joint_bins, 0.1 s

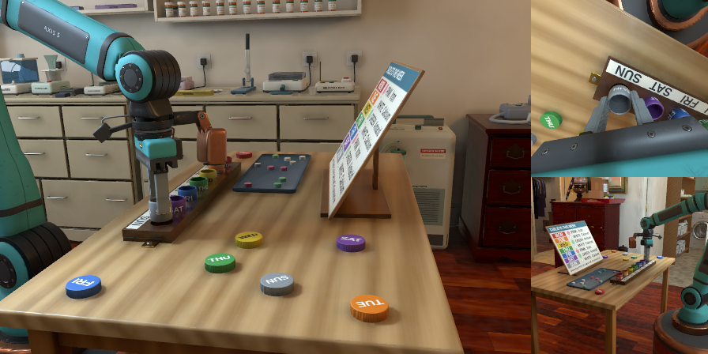R joints 33 -18 132 0 67 -53, 378 -208 819, 0 0 -100, -34 94 0, 38. Camera 489 -1068 1091, 9 96 -26, 99 -10 -3

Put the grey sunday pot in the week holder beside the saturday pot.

128 128 129 128 127 128 2
